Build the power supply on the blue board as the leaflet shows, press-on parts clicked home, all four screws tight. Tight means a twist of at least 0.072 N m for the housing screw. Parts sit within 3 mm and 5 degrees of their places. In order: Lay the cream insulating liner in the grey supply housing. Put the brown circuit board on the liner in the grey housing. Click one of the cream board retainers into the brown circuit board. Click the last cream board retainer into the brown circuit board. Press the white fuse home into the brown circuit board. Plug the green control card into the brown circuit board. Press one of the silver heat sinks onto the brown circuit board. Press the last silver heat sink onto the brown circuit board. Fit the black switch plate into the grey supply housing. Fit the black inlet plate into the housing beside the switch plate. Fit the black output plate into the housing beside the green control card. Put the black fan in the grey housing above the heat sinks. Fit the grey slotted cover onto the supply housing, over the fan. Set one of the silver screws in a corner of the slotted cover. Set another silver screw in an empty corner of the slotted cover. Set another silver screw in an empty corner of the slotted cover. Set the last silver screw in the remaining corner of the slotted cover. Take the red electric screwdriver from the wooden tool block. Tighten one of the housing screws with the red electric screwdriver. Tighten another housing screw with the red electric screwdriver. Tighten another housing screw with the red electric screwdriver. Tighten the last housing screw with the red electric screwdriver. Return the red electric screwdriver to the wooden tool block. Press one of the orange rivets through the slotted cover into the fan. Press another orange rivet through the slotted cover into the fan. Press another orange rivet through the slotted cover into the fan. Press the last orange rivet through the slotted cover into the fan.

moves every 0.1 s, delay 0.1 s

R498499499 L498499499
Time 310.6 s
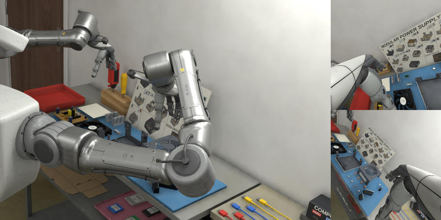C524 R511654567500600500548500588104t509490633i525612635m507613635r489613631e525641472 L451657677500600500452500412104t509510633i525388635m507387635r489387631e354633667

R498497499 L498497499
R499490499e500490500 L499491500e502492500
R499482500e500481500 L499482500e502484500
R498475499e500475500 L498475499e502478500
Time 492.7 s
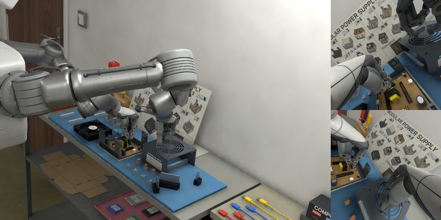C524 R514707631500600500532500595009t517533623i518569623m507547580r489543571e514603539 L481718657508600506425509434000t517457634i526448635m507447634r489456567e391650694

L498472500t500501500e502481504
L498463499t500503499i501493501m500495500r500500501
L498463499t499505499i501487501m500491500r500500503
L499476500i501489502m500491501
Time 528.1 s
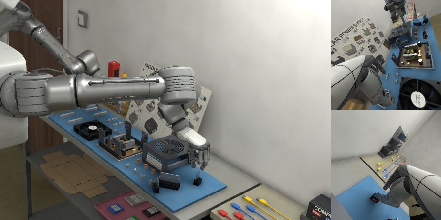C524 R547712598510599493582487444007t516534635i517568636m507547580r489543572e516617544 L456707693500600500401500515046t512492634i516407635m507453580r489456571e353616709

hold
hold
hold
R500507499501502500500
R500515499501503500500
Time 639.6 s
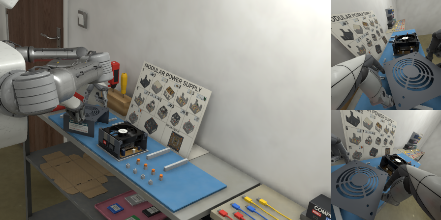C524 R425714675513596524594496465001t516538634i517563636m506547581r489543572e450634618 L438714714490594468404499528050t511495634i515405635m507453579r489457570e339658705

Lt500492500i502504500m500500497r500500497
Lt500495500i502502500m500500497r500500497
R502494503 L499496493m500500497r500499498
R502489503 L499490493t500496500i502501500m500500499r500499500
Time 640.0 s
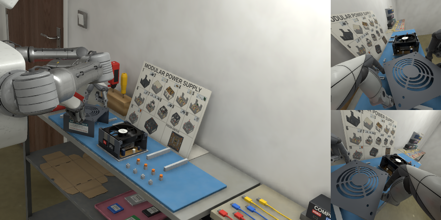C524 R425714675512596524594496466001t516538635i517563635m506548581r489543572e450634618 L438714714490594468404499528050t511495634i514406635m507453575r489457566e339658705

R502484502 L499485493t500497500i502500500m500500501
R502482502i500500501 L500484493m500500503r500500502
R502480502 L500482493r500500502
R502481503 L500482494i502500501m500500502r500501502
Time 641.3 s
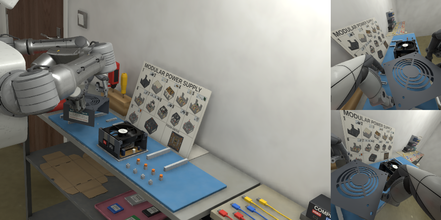C524 R425700675512596524594496466001t516538634i517563635m506548581r489543572e453624618 L438700714490594468404499528050t511496633i514405635m507453579r489456570e338651707

R508475498501498500500t501507498i501494498m500500496r500500497e503470497 L502476490499496500500
R514482494501495500500t501507498e510468493 L504484487499494500500
R522489489502492500500m500500497r500500497e516471491 L507491483499491501500
R527494485502490500500t500505499m500500497r500500497 L509496480499489501500
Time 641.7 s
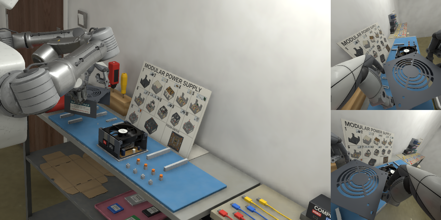C524 R427691673511596525595497470000t517540634i518559634m506548578r489543569e455611617 L439690713492594468403499523050t511496633i514405635m507453579r489456570e336646708

R529498484501489500500t500505499m500500497r500500497 L510499477499487500500
R529498484501489500500t500504499m500500497r500500497 L510500477500487500500
R528498485501489500500t500504499m500500497r500500497 L509499477500488500500
R527498485501489500500t500503499i500499500m500500497r500501497 L509499477500488500500
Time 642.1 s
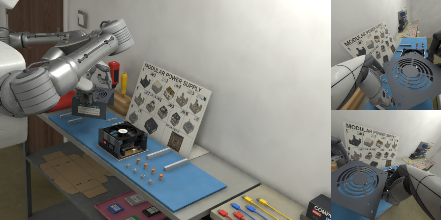C524 R438690666507596527599497486000t517541634i518558633m507548575r489543566e467603610 L443689707496595468400498507050t511495633i514405635m507453579r489456570e333646708

R527498486501489500500t500503499m500500497 L509499476499487500500
R528498486501489500500t500503499r500502499e532497477 L510499476499487499500
R527498486502489500500t500502499i500501500r500501500e533500475 L511500475500488499500
R527499486502489500500t500501500i500502501m500499501r500500502 L511500475500488500500
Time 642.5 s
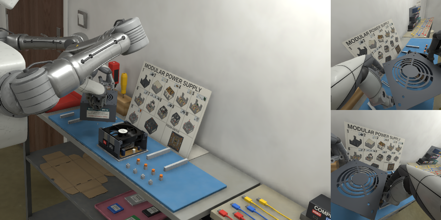C524 R448690659502596528600497502000t517541634i518557634m507548571r489545563e480599600 L446689700502595468401498489050t511495633i514404635m507453579r489456570e332646707

R527499487501488500500m500499502 L511499475500488500500
R526498487501488500500m500499503r500500502 L511499474500488499500
R526498487502489500500r500500502 L511499474500488499500
R526498488502489500500t499500500m500500502 L512499474499488500500
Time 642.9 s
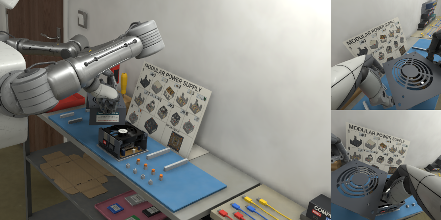C524 R459690652497596529598497520000t517541634i518559634m507547573r489545565e491597587 L450689692507595470404498473050t511495633i514404635m507453579r489456570e333650707

R526498488501488500500i500502501m500500502r500499502 L512499474499488500500
R525498488501488501500t500499500m500500502r500499502 L513499473500488499500
R524498488501488501500i499502501m500500502 L512499473500488499500
R524498489502488501500i499502500m500500502r500500502 L513498473500488500500
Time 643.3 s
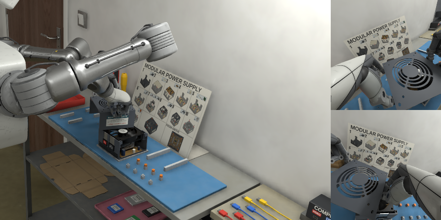C524 R470690646492595529593497536000t517541634i518559635m507547576r489544567e501594573 L454689684512595472410498456050t511495633i514404635m507453579r489456570e339656706

R524498489502488500500 L513498473500488500500
R524498489502488500500 L514498472501488499500
R523498489501488501500m500500501r500500501e511494466 L513499472501488499500
R521499490501489501500 L513498473500488499500e532512493
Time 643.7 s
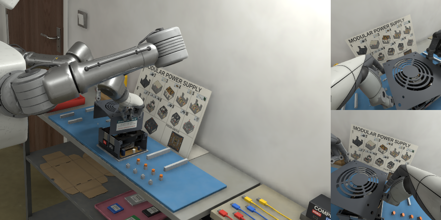C524 R481690641487595528586496551000t517539634i517561635m507547578r489544569e508593557 L458689675517595475419499442050t511495633i514405635m507453579r489456570e348662703

R516501493501491501500 L511501479500490500500
R509503496501494501500t500501500 L508504484500493500500
R503502498501497500500m500500499r500500499 L505504490
Ri500499500
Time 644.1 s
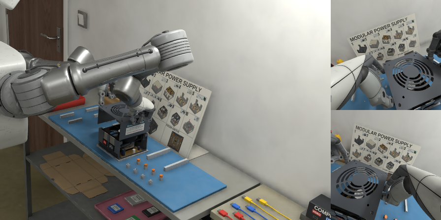C524 R489692636483595526578497562000t517539634i517561635m507547578r489544570e510592547 L462690667520596478427499431050t511496633i514405635m507453579r489456570e357666700

hold
R495498502i500501500
Ri500501500
hold
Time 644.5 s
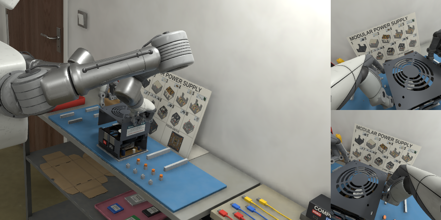C524 R489692636483595526578496563000t517539634i517561635m507547578r489544569e510593546 L462690667520596478428499431050t511496633i514405635m507453579r489456570e358667700

Rm500500501r500500501
L503498496500501499500
R496497501501501501500 L503498497
hold
R496497501501501500500
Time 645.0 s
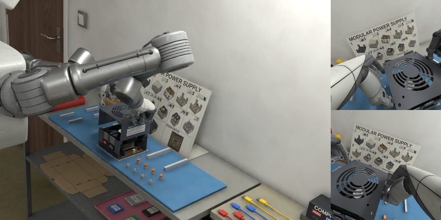C524 R489692636483595527578496562000t517539634i517561635m507547578r489544570e510593546 L463690667519596478427499432050t511495633i514405635m507453579r489456570e358666700

hold
hold
R495502501 L502501496500500499500
R495504501 L501504496
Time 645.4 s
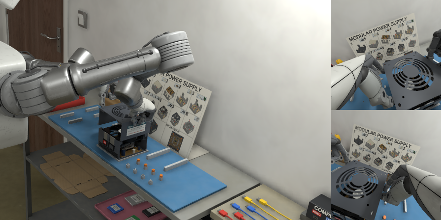C524 R489692636484595527579496562000t517539634i517561635m507547578r489544570e510593546 L463690667520596478427500432050t511495633i514405635m507453579r489456570e358666700

R495505501 L501505496
R495503502 L501503497
R495501503 L501502498
R494499504t500499500 L500501498
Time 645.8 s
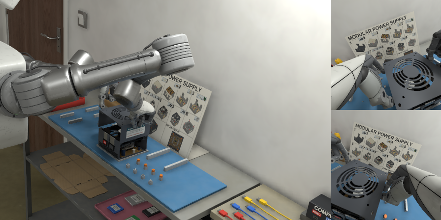C524 R489694636484595527579496562000t517539634i517561635m507547578r489544570e511595546 L463692667520596479427500432050t511496633i514405635m507453579r489456570e357668700

R494500503 L500501498
R494501502 L500501497
R495502502t500501500 L501503497
R496503502t500502500i500499500m500500499r500500499 L501504497499500499500
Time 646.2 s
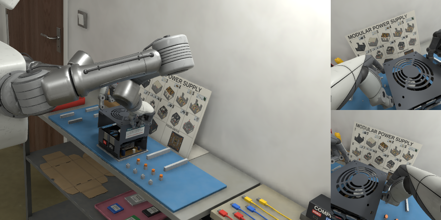C524 R488695637484595527579496562000t517539634i517561635m507547578r489544570e511595547 L462694668520596479427500432050t511496633i514405635m507453579r489456570e356668700

R496504502500501500500i500498500m500500498 L502505497
R495503502499501500500i500499500r500500498 L501505497499500498500
R495501501 L501503496
Rt500501499i500501500 L501500496
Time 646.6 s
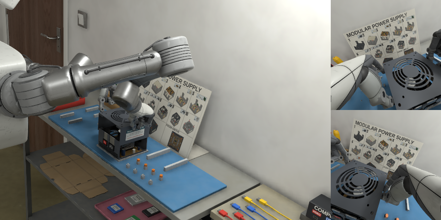C524 R488697637485595526579496561000t517539634i517560635m507547577r489544568e511597549 L462696668520595478427500432050t511495633i514405635m507453579r489456570e354670699

Rr500500501
Rm500500501
R496499502 L502499496
R496502502500499500500t500501500r500500501 L501503497498499499500
R496505503499499499500t500502500i500499500 L501508497498499498500
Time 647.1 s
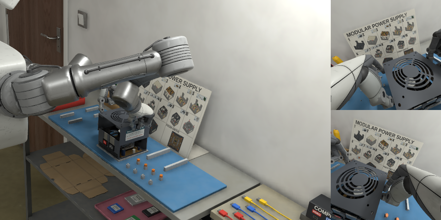C524 R488697637485595526579496561000t517539634i517561635m507547577r489544569e511597549 L462696668521595478426500432050t511495633i514405635m507453579r489456570e354670699

R495509503m500500499r500500499 L501513497498499498500
R495513502 L501515497
R496516501500500500500 L501517496
R496518501t500501500i500501500 L502518495
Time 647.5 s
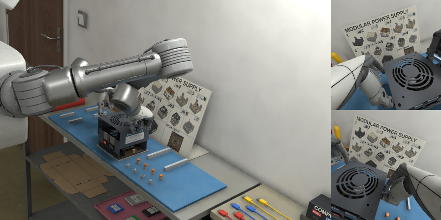C524 R488702637486596524578496562000t517539634i517560635m507547577r489544568e511600551 L462702668522595476427499432050t511495633i514405635m507453579r489456570e352674697

R496518501r500500501e500515511 L502519496e499511494
R496517501m500500501 L502518496e499509495
R496510501 L501510496
Rt500500499r500500501 L501503496
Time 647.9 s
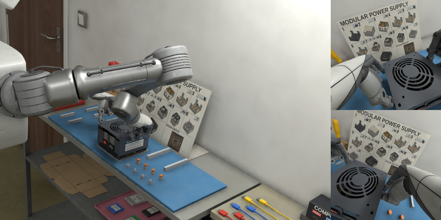C524 R488710637486596524578496562000t517540634i517561635m507547577r489544569e512606554 L462710668522594475427499432050t511495633i514405635m507453579r489456570e350677696

Rm500500501
hold
Rt500501500
R496500501t500504499i500497499m500500499r500500499 L502501496499500498500
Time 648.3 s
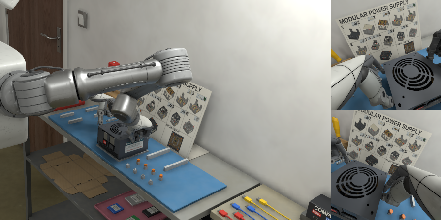C524 R488711637486596524578496562000t517539634i517561635m507547578r489544570e512607554 L462711668522594475427499432050t511495633i515405635m507453579r489456570e350678695

R496501501500500500500t500506499i500496499m500500497r500500497 L502503496
R496502501t500505499 L501503496
R496502502t500504499i500498499m500500497r500500497 L501502496
R496501502501500500500t500502500i500501500m500500498r500501498 L502501496
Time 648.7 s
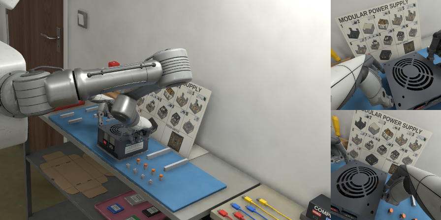C524 R488712637486596523578496562000t517540634i518559634m507547576r489544567e512607555 L462712668523594475427500432050t511495633i514404635m507453579r489456570e349679695

Rt500501500r500501499
Ri500502501m500500501r500500501
Rt499500500r500499502
Rm500500502
R498499500t500499500i500502500m500500502r500500502 L500499497i502499500m500500501
R499499499t499497500i499504500m500500502r500500503 L499499499t500500501i502498500r500500501
